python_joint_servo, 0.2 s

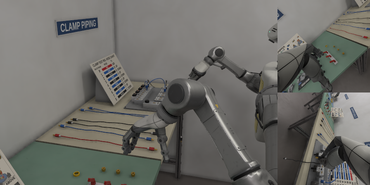R joints 12 65 18 111 -89 80 115, 520 -392 1010, 52 -13 -84, 24 97 0, 0, tips 17 41 134, 17 63 135, 7 49 67, -11 47 60. L joints -12 70 48 135 81 -96 27, 403 528 1052, 0 0 -100, -100 0 0, 104, tips 9 10 133, 25 -112 135, 7 -113 135, -11 -113 131. Torso joints 649. Base. Camera 120 1146 1469, 43 -85 -32, -89 -45 -1
right.servo_j([0.209, 1.128, 0.308, 1.934, -1.558, 1.394, 2.004])
right.gripper.move(0.000)
right.move_thumb(0.017, 0.041, 0.134)
right.move_index(0.017, 0.063, 0.135)
right.move_middle(0.007, 0.049, 0.067)
right.move_ring(-0.011, 0.047, 0.060)
left.servo_j([-0.205, 1.222, 0.832, 2.353, 1.416, -1.684, 0.470])
left.gripper.move(0.104)
left.move_thumb(0.009, 0.010, 0.133)
left.move_index(0.025, -0.112, 0.135)
left.move_middle(0.007, -0.113, 0.135)
left.move_ring(-0.011, -0.113, 0.131)
torso.move(0.649)
base.move(0.000, 0.000, 0.000)

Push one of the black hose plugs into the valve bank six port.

right.servo_j([0.170, 1.143, 0.342, 1.942, -1.675, 1.338, 2.105])
right.move_thumb(0.021, 0.075, 0.117)
right.move_index(0.024, 0.029, 0.117)
right.move_middle(0.007, 0.048, 0.068)
right.move_ring(-0.011, 0.046, 0.061)
